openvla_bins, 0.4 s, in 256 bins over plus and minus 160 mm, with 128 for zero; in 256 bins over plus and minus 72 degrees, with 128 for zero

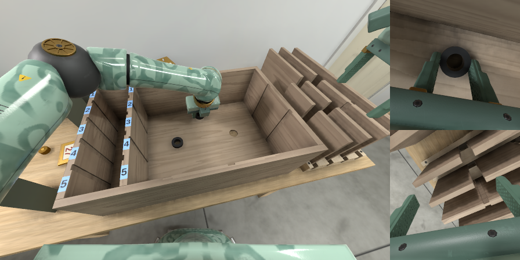R 381 -85 323, -1 58 81, 6 -81 58, 110. L 20 -66 581, -6 29 95, 98 -17 12, 40. Base. Head 0 54. Camera 452, 0 -58 -81

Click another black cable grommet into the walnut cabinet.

128 128 128 128 128 128 255 128 130 131 128 128 128 1 128 128 128 128 128
